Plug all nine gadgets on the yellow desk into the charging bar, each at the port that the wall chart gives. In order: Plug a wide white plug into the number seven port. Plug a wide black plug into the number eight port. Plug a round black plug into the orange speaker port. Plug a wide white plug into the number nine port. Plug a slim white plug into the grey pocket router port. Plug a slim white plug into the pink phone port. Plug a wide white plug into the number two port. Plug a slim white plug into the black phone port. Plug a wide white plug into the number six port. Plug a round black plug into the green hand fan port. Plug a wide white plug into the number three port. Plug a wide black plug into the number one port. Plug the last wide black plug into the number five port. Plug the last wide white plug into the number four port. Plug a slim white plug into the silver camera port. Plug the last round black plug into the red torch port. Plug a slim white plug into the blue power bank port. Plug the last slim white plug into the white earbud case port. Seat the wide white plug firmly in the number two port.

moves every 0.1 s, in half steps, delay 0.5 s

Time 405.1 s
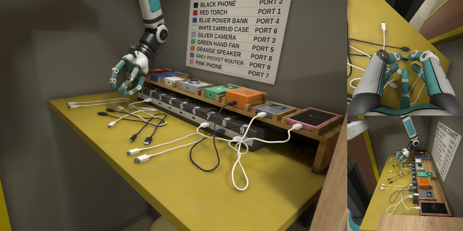C520 R454553461449576460459519589033t500476647i523493646m515520646r486519647l477492646e459417441

R495508489500536500500
R495512491502536500500
R495514491502538500500
R495514489500538500500
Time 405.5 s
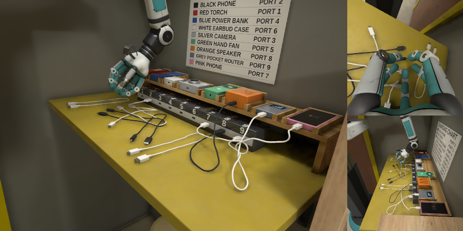C520 R453554460440576475485520597033t500476647i523493646m515520646r486519647l477492646e464415437

R495512489500536500500
R495512489500536500500
R495512491500536500500
R493512491500534500500
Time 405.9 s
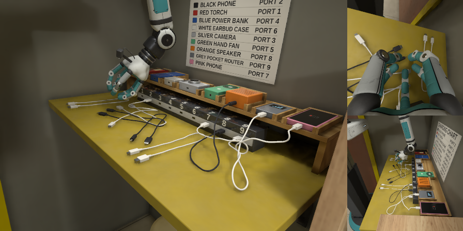C520 R452557459436576493513520597033t500476647i523493646m515520646r486519647l477492646e468414433

R497506494500520500500
R498500496502506500500
hold
hold
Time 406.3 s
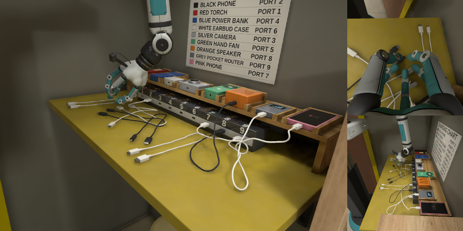C520 R451560458436576511539520590033t500476647i523493646m515520646r486519647l477492646e472414430

R497504494500514500500
R495510491500528500500
R495508491500526500500
R497504494500518500500
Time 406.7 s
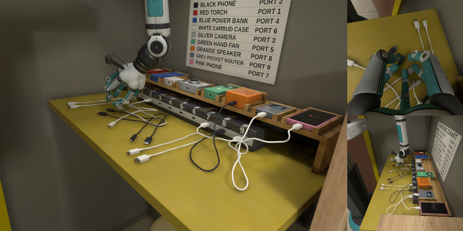C520 R450561458437576517548520586033t500476647i523493646m515520646r486519647l477492646e473414429

hold
hold
hold
R498506500500502500500
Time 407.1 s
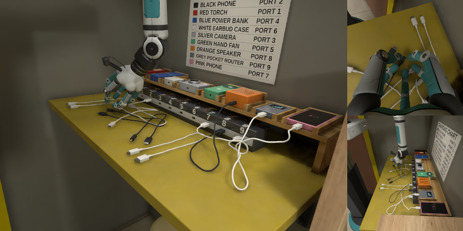C520 R449563457440576526560520578033t500476647i523493646m515520646r486519647l477492646e475414428

R494514503500504500500
R491520505
R492524503502502498500
R496520502
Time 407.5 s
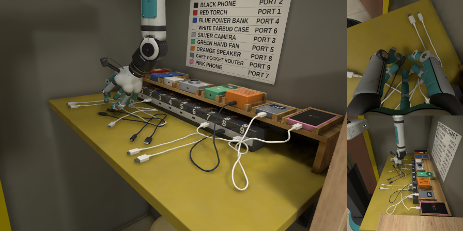C520 R449563457442576528562520575033t500476647i523493646m515520646r486519647l477492646e475414428

R500512498t500502500i499500500m499499500r501498500l501500500
R507512493t500506500i495501500m497496500r503495500l505501500
R511514491m495493500l507503500
R509512493t500506500i495502500m497496500r501496500l502502501
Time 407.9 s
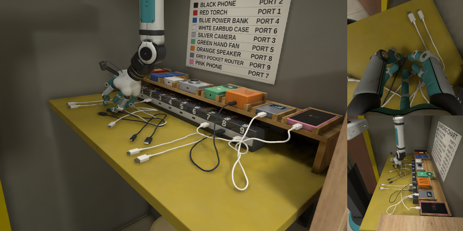C520 R448568458442576529564520574033t500476647i523493646m515520646r486519647l477492646e474419429

R502510496t500505500i495502500m497496500r499497501l501503502
Rt500501500i499501500m499499500r496500502l496502502
R498506498t500504498i494502497m496494497r499497500l500504500
R498506498t500506496i492503495m494492495r500494497l503505498
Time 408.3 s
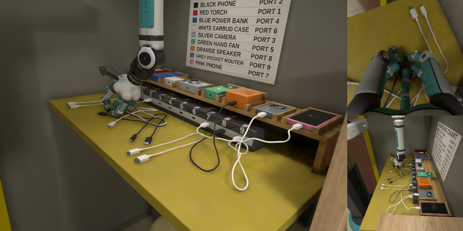C520 R449571458443576530564519574023t500480647i520493647m512517647r492515645l484492645e476422429

Rt500505497i494502497m496494496r499496499l501504499
R498504498t500505498i495501498m495495497r500495499l502505499
Ri495502498m495496497r500495499
Rm495496497r500495498
